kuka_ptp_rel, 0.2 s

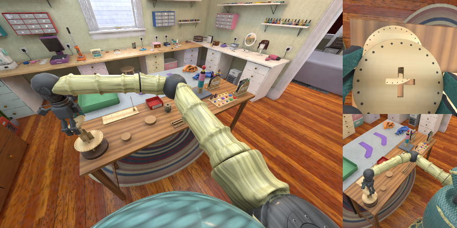R joints 94 0 97 88 88 91 -2, 660 314 227, 9 10 -99, 100 0 9, 102. Torso joints 592. Base. Camera 130 -24 667, 71 -22 -67, -30 -95 0

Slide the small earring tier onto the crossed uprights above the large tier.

PTP_REL {A1 -0.69, A2 -0.42, A3 -0.67, A4 -0.50, A5 -0.24, A6 -0.67, A7 -0.79}
GRIP(89.9)
